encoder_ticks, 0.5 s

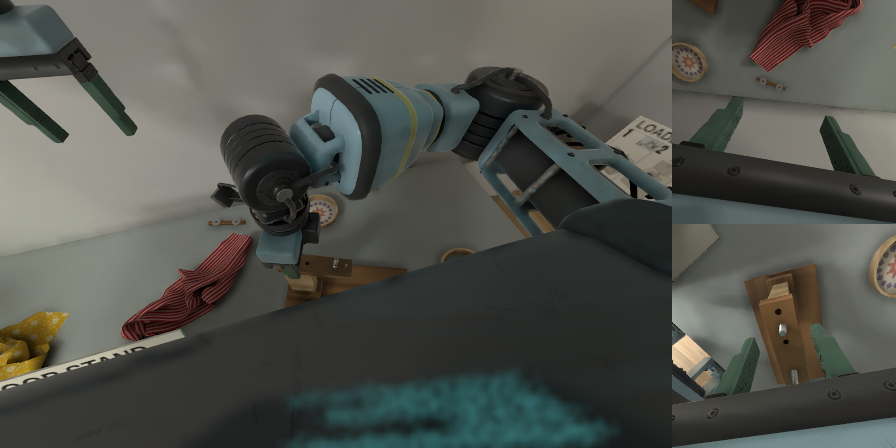R joints 107 14 -85 119 -91 95 35, 330 0 218, 0 0 -100, 94 -35 0, 56. L joints 146 37 -113 87 118 -92 38, 519 233 387, 0 0 -100, 11 99 0, 83. Torso joints 456. Base. Head -16 57. Camera 150 -19 578, 52 -15 -84, -28 -96 0
3268,2209,1082,3396,1018,3131,2442,56,3713,2469,763,3036,3391,1001,2481,83,456,0,0,2048,1865,2698

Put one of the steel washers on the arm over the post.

3312,2254,1144,3410,1094,3177,2222,56,3611,2480,749,3084,3312,1098,2278,35,456,0,0,2048,1865,2698
